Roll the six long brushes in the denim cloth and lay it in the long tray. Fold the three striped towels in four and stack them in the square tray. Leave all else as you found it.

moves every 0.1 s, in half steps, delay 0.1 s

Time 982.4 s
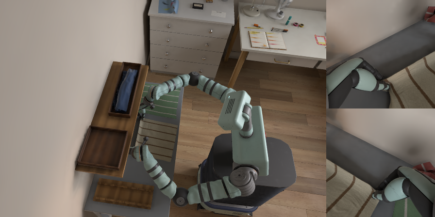C556 R477820448509590458402516513000t513532605i514543605m503539606e561786501 L469820393520591537598483487000t513467606i517459605m506460606e534804325

hold
hold
Lt501477492m498507496
Rt501513495i503493497m500499498 Lt500485495i500506497m497501498
Rt500499498i503504500m500511500 Lt500500498i500493500m498492499
Rt499490499i502514500m500515500 Lt499511499i500486501m498484500
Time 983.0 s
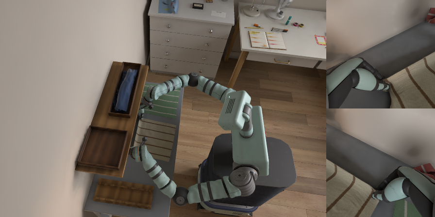C556 R476820448509590458402516513000t513532605i515543605m503539606e560786500 L468820393519590538598485487000t513467606i518458605m506460606e534803326

Rt498489499i501517501m501518500 Lt499514498i499482500m499485499
Rt499489500i501517500m500512500 Lt499513499i499487499m499487500
Rt500495500i501507499m500508500 Lt500506499i500495499m500494499
Ri500501499m500505500 Lt500502500m500497500
Rm500504500 L502496501
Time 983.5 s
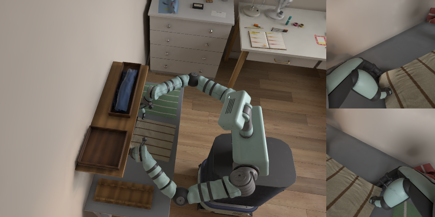C556 R476820448509590458402516513025t512521604i518560606m503557605e560786500 L468820393519590538598485487025t513479604i517441605m503442605e534804326

hold
hold
Rm500502501
R501498498 L501496498
R494498499500500504500 L494496499501500503500
R486498501501500507500m500501501 L488496500501500507500
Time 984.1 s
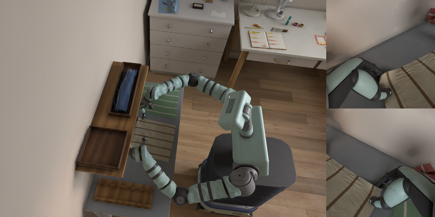C556 R475820448508590458402515513025t513521604i518558605m504559605e560786500 L467820393519590538598485487025t513479604i518442605m503442605e534803326

R482498504501500510500m500501501 L484496500501500510500
R480496503501500510500 L479496500501500510500
R480496503501500510500m500501501 L479496500501500510500
R482496504501500510500m500500501 L481496501501500510500
R485492503502500513500m500499500 L484490500501500514500
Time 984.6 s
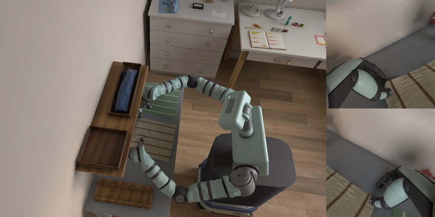C556 R469820449500591459401506513026t513521604i518558605m504560606e559788498 L461820393511591539599493487025t513479604i518442605m503442605e534803328

R488484500505500516500m500498500 L491484500500500516500
R499478497507496516500 L501480498498504515500
R509476496508492514500 L511478497497506514500
R515478494509488509500 L516478495496508511500
R518480492510486508500 L518480496495510509500
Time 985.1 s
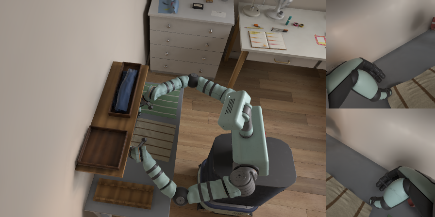C556 R468816449490593464401493509025t513521604i518558605m504558606e559788500 L460816393500593538598507483025t513479604i518442605m503442605e535804326

R519480490510486508500 L520480497495510509500
R518480492508486507500 L518480496495508509500
R518482492508486507500 L518482496496508507500
R517484494508488507500 L518484496496508507500
hold
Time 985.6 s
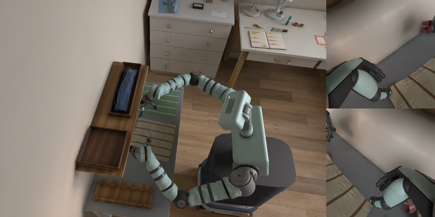C556 R472812447488595471401486495025t513521604i518558605m504558606e561786502 L465812392496594534596513475025t513479604i518442605m503442605e535804322

R504494497 L504494497
R503496499500498500500
R503496499
hold
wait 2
R502496497
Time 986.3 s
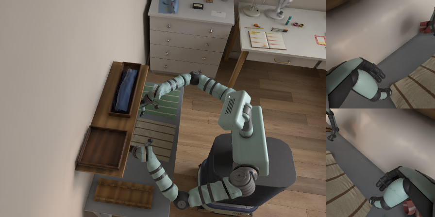C556 R473811447488595472401485493025t513521604i518558605m504558606e562786503 L465811392495594533595514474025t513479604i518442605m503442605e535804321

hold
hold
hold
R503496495503496502500 L511494501499506502500
R504496489507490504500 L520494502497514501500
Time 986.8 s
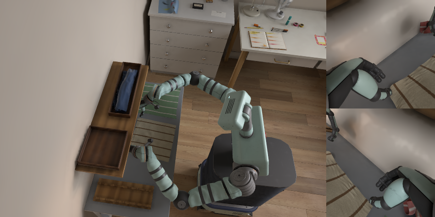C556 R472811447488595472401485492025t513521604i518558605m504558606e562786503 L465811392495594533595514473025t513479604i518442605m503442605e535804321

R505496482510484506500 L530492500495520502500
R507498479514480508500 L537490502494524503500
R506498476516476509500 L541490504494526503500
R506498476515476510500 L541492504494526503500
R506498476515476510500 L541492504495526502500
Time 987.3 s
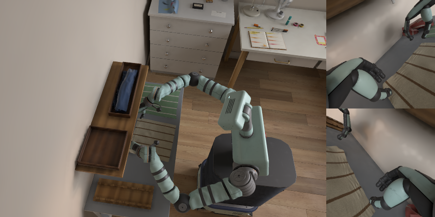C556 R473811442486597481406481473025t513521604i518558605m504558606e560786501 L474810393499596528587515453025t513479604i518442605m503442605e536804318

R506498476516476509500 L543490505493528501500
R506498476516478509500 L544490504492528502500
R508498477515478510500 L542490503492528502500e502504501
R508498477515476510500 L541490504494526503500e501504503
R505498478516476509500 L542492507494526503500
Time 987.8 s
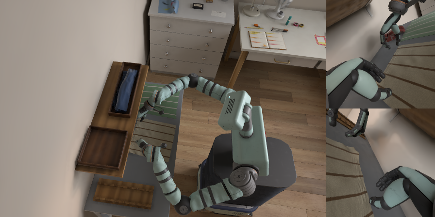C556 R474812436479597492416478450025t513521604i518558605m504558606e559787499 L485808394503598521572513431025t513479604i518442605m503442605e537804316

R503498479514478508500 L540494506492528502500
R503500479512478507500 L539496508492528502500
R501502482509480505500 L540498511495528502500
R500502484506480501500 L539502512496530503500
R500500484504482500500 L538504514495530504500
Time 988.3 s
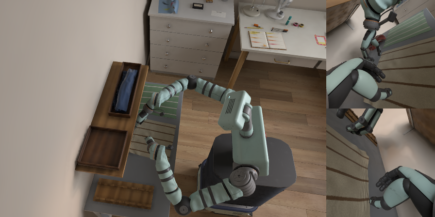C556 R474813431475597498430480432025t513521604i518558605m504558606e556787495 L496808396505599514551510415025t513479604i518442605m503442605e537803315

R497500485504482500500 L537504516494530503500
R497502485504482500500 L537504516494528503500
R497502485504482500500 L538504514495528504500
R500502484504482500500 L538504514496530503500
R500502484506482501500 L538504514495530502500
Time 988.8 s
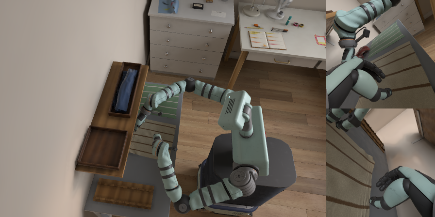C556 R473814427475597498443484419025t513521604i518558605m504558606e554788491 L506810400503600508525507403025t513479604i518442605m503442605e536804317

R497502485506480501500 L538504514494528503500
R497502485505480498500 L538504514495528504500e499508522
R497502485504482500500 L538504514495530504500
R499502486506482501500 L538506514494530503500
R499502486506482501500 L535506515494528503500
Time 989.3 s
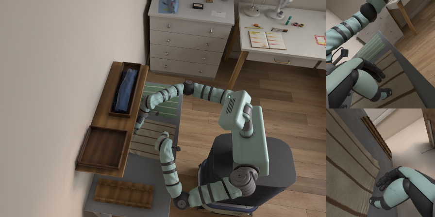C556 R472816423475597498459488410025t513521604i518558605m504558606e551789485 L516812404501600502497502400025t513479604i518442605m503442605e536804321

R498504487505482498500 L533508514496528503500
R497510489505486491500 L530520512496520503500
R495516488506490485500 L522532510497510501500
R494514490506494485500 L513532505
R497512494507496488500 L508524502
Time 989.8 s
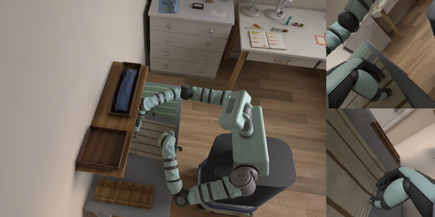C556 R470819419483599500471495404025t513521604i518558605m504558606e547788476 L523818408499600498479498402025t513479604i518442605m503442605e536806325

R501504498504498493500 L504512500
hold
hold
hold
hold
hold
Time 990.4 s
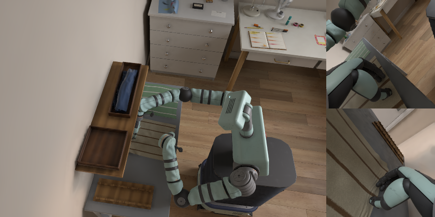C556 R470821419488599502472499404025t513521604i518558605m504558606e545786471 L523821408500600498479498402025t513479604i518442605m503442605e537809325

R504498500
R504500500 L502500501
R503502499 L502502501
R502504501 L503502499
R502506501 L503502499
hold
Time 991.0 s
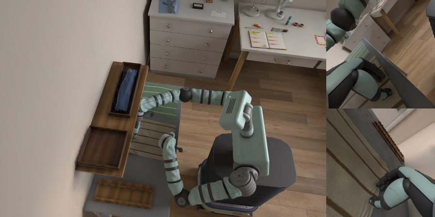C556 R470821419487599502472498404024t513521604i517558605m504558606e545787470 L523822408500600499479498402025t513479604i518442605m503442605e537810325

R502504501 L500502500i500500501m500500501
L500504500
Ri501499500 Lm500500501
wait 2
Rt500505500i500496500m500494499 Lt500495500i500505500m500505500
hold
Ri500496500 Lt500495500i500505500m500505500
Rt500504500i500495500m500495500 L499502497t500496500i500506500m500505500
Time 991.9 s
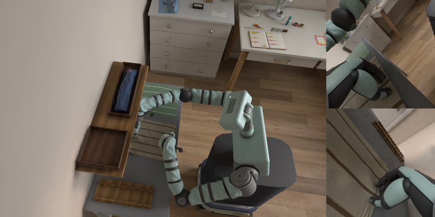C556 R470821419487599502472498404019t512523604i518556605m504554605e545787470 L523821408500600499479499402019t513477604i518446605m503446605e537810325

Rt500504500 Lt500496500i500505500m500505500
Rt501504500i500495500m500496500 Lt500496500i500506500m500505500
Rt501505500i500495500m500495500 L500504500t500495500i500506500m500506500
Rt501505500i500499500m500495500 Lt500495500i500506500m500506500
R503504502t500505500m500495500 Lt500495500i500506500m500506500
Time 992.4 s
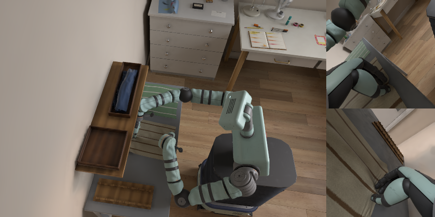C556 R470821419487599502472498404010t512528605i518552606m504548605e545787470 L523821408500600499479499402007t513472605i518453606m503452606e537810325

Rt500506500m500495500 Lt500494500i500506499m500506500
R502504501t500506500m500495500 Lt500494500i500505499m500506500
Rt501507500m500495500 L501502498t500493500m500505500
Rt502505498i500497499m500499499 Lt500492499
Rt502511496i500492498m500496498 L500504500t500491498i500502499m500502499
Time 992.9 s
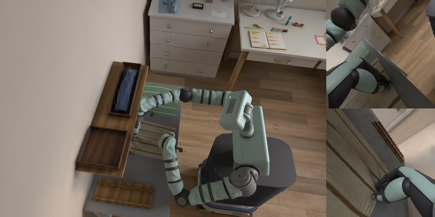C556 R470821419487599502472499404003t511532606i518553606m503543607e545787470 L523821408499600498479498402000t513468606i518460605m503461606e537809325

Rt502516494i499489497m500493496 Lt501488496i499506498m500504498
Rt502517494i499489497 Lt501483494i499509496m501505497
R502504501 Lt502481493i498510496m501506497
Rm502493497 Lm501505497
R502504501
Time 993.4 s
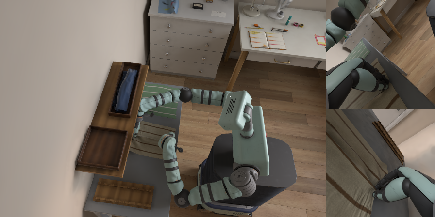C556 R470821419487599502472499404000t513535605i517548605m502543606e545787470 L523821408499600498479498402000t512464605i519460605m504464605e537809325

R502506501 Li499512495
hold
hold
R502504501 L502504501i496509496
Lt502485494i496507497
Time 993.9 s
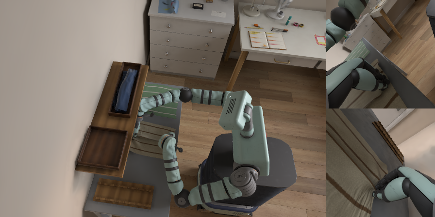C556 R470821419487599502472498404000t514535605i517548605m504543606e545787470 L523821408499600498479498402000t512463605i521463604m504464604e537809325

R502506501
hold
hold
hold
hold
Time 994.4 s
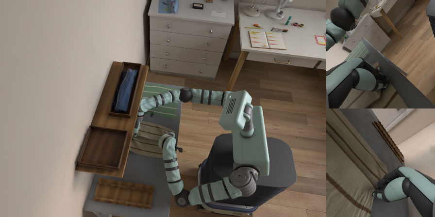C556 R470821419487599502472498404000t514535605i517548605m504543606e545787470 L523822408499600498479498402000t512462605i521463604m504464604e537810325

hold
R504500500499500506500 L503498499
R508494502497500514500 L504490500
R512484502493502521500 L507480499503502499500
R516476500491502525500 L510472499
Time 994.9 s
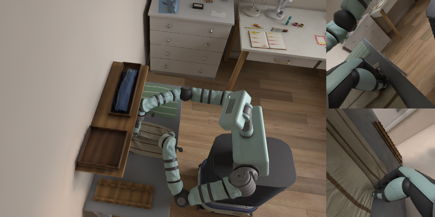C556 R470820419481598500472495404000t514535605i517547605m504543606e546788474 L523821408500600499479499402000t513462604i521463604m504463604e537809325

R517468498492500527500i500493497 L513464498501500498500
R518464496493500526500 L513462498500498496500
R518462492494500524500 L512460495500496496500
R517462489494500524500 L512460495499496493500t500501500i497496501m500495501
R517462486495502525500 L513458493499498493500
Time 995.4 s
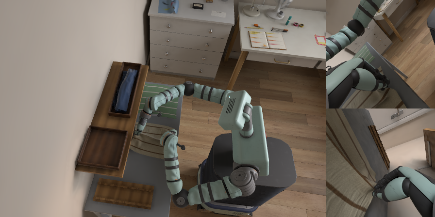C556 R474810417455589494474480405000t514536605i518547605m504543607e552792487 L527810407504600499481500402000t512462605i521462604m504463604e534801324

R515460485496502523500 L512458491499498493500
R512460482497500517500 L510460487498496495500
R508464477498498512500 L507462483t501500500i500498501m499498501e497480494
R506466473496498511500 L504464480499498497500m499498501e499484490
R507466472497500510500 L505466478499498497500t500499499
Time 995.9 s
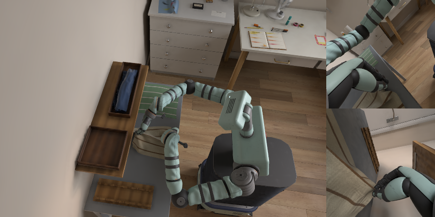C556 R476801413443581492477474406000t514536605i518547605m504543607e553791489 L529801404507600499483500401000t512464605i518459605m503460605e533795322

R506464473497500510500 L505466478499496497500t500500499
R506466473497498510500 L504466480499496497500
R506470476497500510500 L505470482t500499499i500501499
R505476482498500508500 L503476486499498497500t500498499i500502499m500499500
R503486490 L502484492
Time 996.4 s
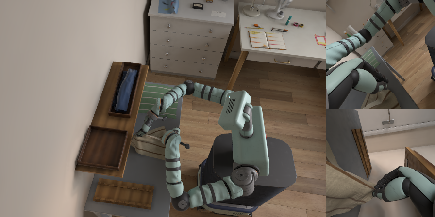C556 R476793406435576489480470407000t514536605i518547605m504543607e551789486 L530792398510600498486500401000t512464604i518458605m503460605e533788317

hold
Li500499500
Lm500498501
Lt500498499
Li501499500
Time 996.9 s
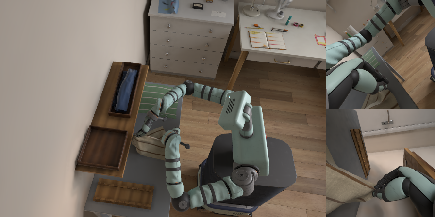C556 R476792405435575489481470407000t514536605i518547605m504543607e551789485 L529791398511599498486500401000t511464604i518459605m503459605e533787316

hold
hold
hold
hold
Lm499500500
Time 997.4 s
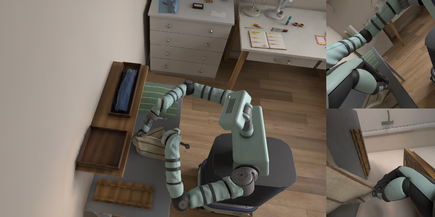C556 R476792405435575489481470407000t514536605i518547605m504543607e551789485 L530791398511599498486500401000t511464604i519460605m503458605e533787316

hold
Lt500498499m500501500
hold
hold
hold
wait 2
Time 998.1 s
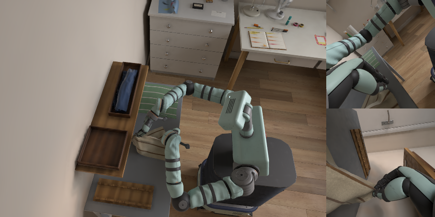C556 R476792405435575489481470407000t514536605i518547605m504543607e551789485 L530791398511599498486500401000t511464603i519460605m503458605e533787316

Lm500501499
hold
L502500501i501498500m500500499
L497508505501498503500t500503500i501493502m500496501
L492518510t500513500i502485502m500487501
L489526512503498504500t500518500i501480501m500484501
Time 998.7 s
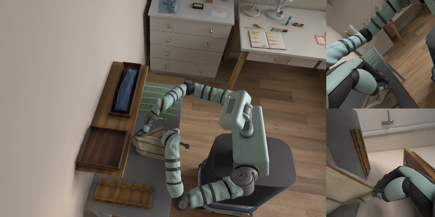C556 R476792405435575489481470407000t514536605i518547605m504543607e551789485 L529793398510600499487500401000t511465603i519458605m503457605e533788317

R502498501 L487530516503498504500i500482501m501486500
L486530517503496504500t501509500i499490499
L486532517502496505500t501503500e502536517
L487532516t501500501i499500499m500499500e504536518
L487532516502496505500i499501500
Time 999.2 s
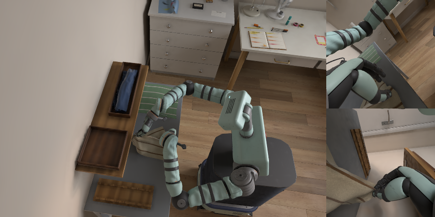C556 R476792405435575489481470407000t514536605i518547605m504543607e551789486 L524802403506600500489501401029t511482603i519440606m504441606e533795320

L487532516502496505500i499501500
L489532517502496505500
L486532517502496505500t501499500
L487534516502498505500i499501499
L490534513500498504500t501499500
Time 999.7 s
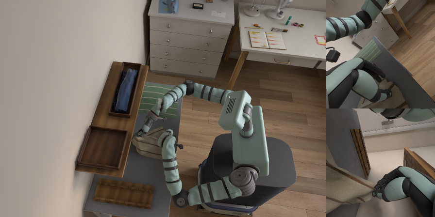C556 R476792405435575489481470407000t514536605i518547605m504543607e551789486 L520812408502600502493502400028t512481604i518441606m503441606e535803323

L495534509500498504500
L500530504
L502522501
L503510499
hold
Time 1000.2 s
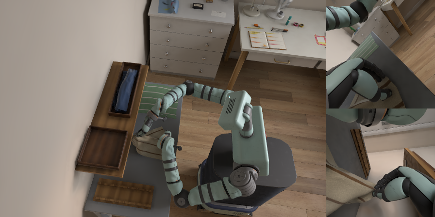C556 R476792405435575489481470407000t514536605i518547605m504543607e551789486 L518821409500600502493502400027t512480604i518441605m503441606e537809325

hold
L498498499
L494500499
hold
hold
L501496498
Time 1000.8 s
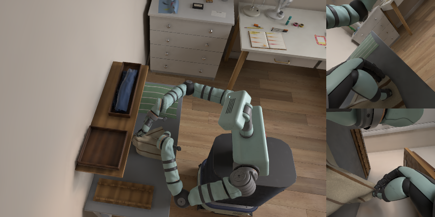C556 R476792405435575489481470407000t514536605i518547605m504543607e551789486 L518821409500600502493502400027t512480604i518441605m503441606e537809325

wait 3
L502498501
L502500501
L503502499
L503504499
L503506499
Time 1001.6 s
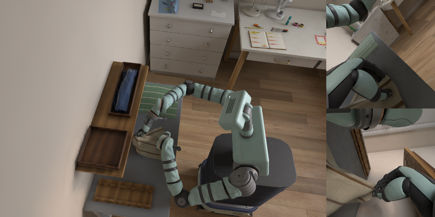C556 R476792405435575489481470407000t514536605i518547605m504543607e551789486 L517821409500600502493502400026t512480604i518441605m503441606e537809325

hold
L500504500
Lm500501500
Lt501500501
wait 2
L502504501t501495500i500504501m500505500
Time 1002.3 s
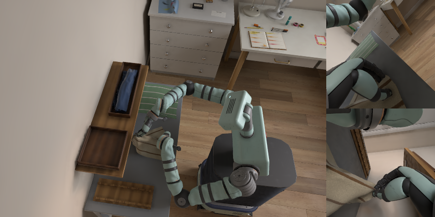C556 R476792405435575489481470407000t514536605i518547605m504543607e551789485 L517821409500600502493502400026t512480605i517441605m503442605e537809325

L503504504t500494500
L502504505i500504500m500506500
L503504506t500493500i500507500m500506500
L503504506t500493500i500507500m500506500
L502502508t501493500i500506500m500506500
L502504508t501492499i500507499m500506499
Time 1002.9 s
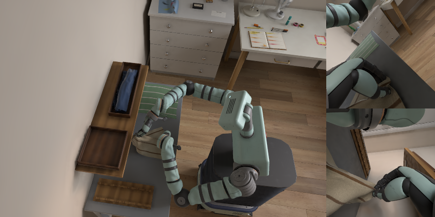C556 R476792405435575489481470407000t514536605i518547605m504543607e551789485 L517821410500600501494501400014t512476605i517449606m503450606e537809326

L503504506t501492499i500507499m500506499
L503504506t500497499i500506500m500506500
Li500505500m500506500
Lt500499499i500505499m500506499
L503502499t501494499i500502499m500502499
